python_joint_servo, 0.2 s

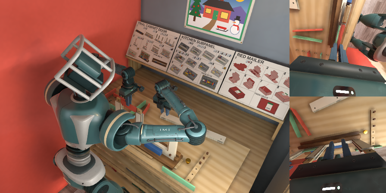R joints 101 59 -85 126 90 -93 -115, 401 -218 287, 24 0 -97, 3 -100 1, 24. L joints 96 17 -82 112 99 -97 6, 341 3 270, 0 0 -100, -100 0 0, 7. Torso joints 432. Base. Camera -459 -743 1154, 63 49 -61, 63 -77 3
right.servo_j([1.767, 1.034, -1.492, 2.203, 1.572, -1.618, -2.007])
right.gripper.move(0.024)
left.servo_j([1.671, 0.302, -1.434, 1.952, 1.724, -1.685, 0.099])
left.gripper.move(0.007)
torso.move(0.432)
base.move(0.000, 0.000, 0.000)

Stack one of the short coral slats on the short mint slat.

right.servo_j([1.767, 1.032, -1.492, 2.202, 1.571, -1.619, -2.007])
left.servo_j([1.636, 0.305, -1.467, 1.969, 1.672, -1.658, 0.105])
left.gripper.move(0.000)
